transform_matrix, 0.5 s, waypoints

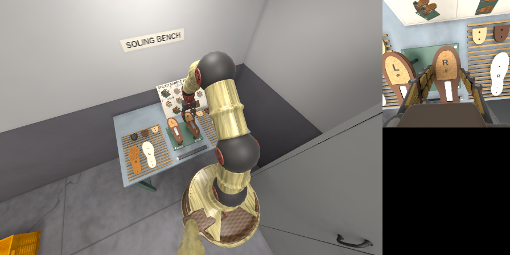R 593 -72 151, 0 0 -100, -7 -100 0, 69. Base. Camera 41 162 956, 48 -22 -85, -41 -91 0
matrix: 0.998 -0.070 0.005 0.593 -0.070 -0.998 -0.004 -0.072 0.005 0.004 -1.000 0.151; gripper: 0.069
base: 0.000 0.000 0.000

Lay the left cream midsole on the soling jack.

matrix: 0.998 -0.070 0.005 0.587 -0.070 -0.998 -0.004 -0.054 0.006 0.004 -1.000 0.182
